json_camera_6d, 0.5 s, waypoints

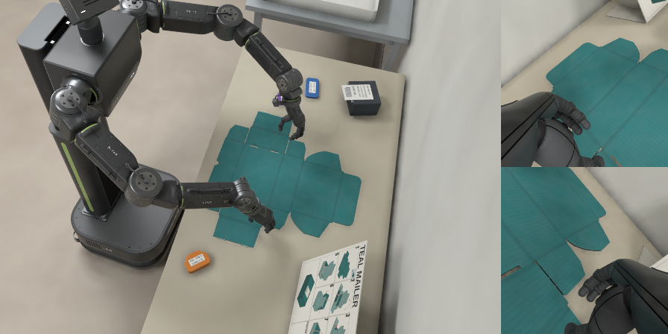R 26 182 1698, -23 51 83, 97 21 14, 36, tips 13 18 104, 18 65 105, 3 67 105, -10 69 102, -23 70 92. L 126 -122 1803, -43 56 71, -80 -60 -1, 36, tips 13 -18 104, 18 -65 105, 3 -67 105, -10 -68 102, -23 -70 92. Base. Camera 2373, 6 -54 -84
{"right": {"position": [0.026, 0.182, 1.698], "rotation": [0.102, -0.834, 0.542, 0.968, 0.210, 0.141], "gripper": 0.036, "thumb": [0.013, 0.018, 0.104], "index": [0.018, 0.065, 0.105], "middle": [0.003, 0.067, 0.105], "ring": [-0.010, 0.069, 0.102], "little": [-0.023, 0.070, 0.092]}, "left": {"position": [0.126, -0.122, 1.803], "rotation": [-0.421, 0.577, -0.699, -0.801, -0.599, -0.012], "gripper": 0.036, "thumb": [0.013, -0.018, 0.104], "index": [0.018, -0.065, 0.105], "middle": [0.003, -0.067, 0.105], "ring": [-0.010, -0.068, 0.102], "little": [-0.023, -0.070, 0.092]}, "base": [0.000, 0.000, 0.000]}

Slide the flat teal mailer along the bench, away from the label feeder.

{"right": {"position": [0.026, 0.182, 1.698], "rotation": [0.102, -0.835, 0.541, 0.968, 0.210, 0.141], "gripper": 0.045, "thumb": [0.013, 0.011, 0.105], "index": [0.018, 0.068, 0.106], "middle": [0.003, 0.068, 0.105], "ring": [-0.010, 0.068, 0.102], "little": [-0.023, 0.070, 0.092]}, "left": {"position": [0.142, -0.155, 1.919], "rotation": [-0.437, 0.740, -0.510, -0.874, -0.485, 0.046], "gripper": 0.044, "thumb": [0.013, -0.011, 0.105], "index": [0.018, -0.068, 0.105], "middle": [0.003, -0.068, 0.105], "ring": [-0.010, -0.069, 0.102], "little": [-0.023, -0.070, 0.092]}, "base": [0.000, 0.000, 0.000]}
